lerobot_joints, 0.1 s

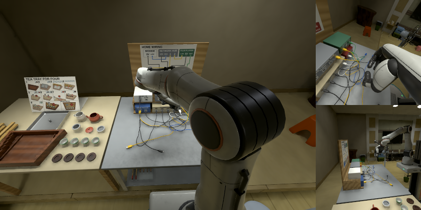R joints -23 10 105 -68 87 111, 605 51 277, 31 -2 -95, -4 -100 0, 3, tips 24 49 155, 26 85 156, 9 62 105, -14 58 94, -30 55 85. Torso joints 520. Base. Head -2 42. Camera 25 153 794, 74 -3 -67, -3 -100 0
{"j1.pos": -22.8, "j2.pos": 9.6, "j3.pos": 104.9, "j4.pos": -68.5, "j5.pos": 87.3, "j6.pos": 111.4, "grip.pos": 3, "thumb_x.pos": 24.3, "thumb_y.pos": 48.6, "thumb_z.pos": 154.7, "index_x.pos": 25.8, "index_y.pos": 84.8, "index_z.pos": 156.4, "middle_x.pos": 8.8, "middle_y.pos": 61.8, "middle_z.pos": 105.4, "ring_x.pos": -13.8, "ring_y.pos": 57.6, "ring_z.pos": 94.1, "little_x.pos": -30.1, "little_y.pos": 55.3, "little_z.pos": 84.8, "t1.pos": 520.3, "forward.pos": 0.0, "left.pos": 0.0, "turn_left.pos": 0.0, "pan.pos": -2.0, "tilt.pos": 41.9}

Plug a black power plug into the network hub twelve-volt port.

{"j1.pos": -22.9, "j2.pos": 9.6, "j3.pos": 104.8, "j4.pos": -68.4, "j5.pos": 87.3, "j6.pos": 111.3, "grip.pos": 3, "thumb_x.pos": 24.1, "thumb_y.pos": 48.0, "thumb_z.pos": 154.8, "index_x.pos": 25.6, "index_y.pos": 85.1, "index_z.pos": 156.7, "middle_x.pos": 8.7, "middle_y.pos": 61.9, "middle_z.pos": 105.6, "ring_x.pos": -13.8, "ring_y.pos": 57.6, "ring_z.pos": 94.3, "little_x.pos": -29.9, "little_y.pos": 55.3, "little_z.pos": 84.8, "t1.pos": 520.3, "forward.pos": 0.0, "left.pos": 0.0, "turn_left.pos": 0.0, "pan.pos": -2.0, "tilt.pos": 41.9}
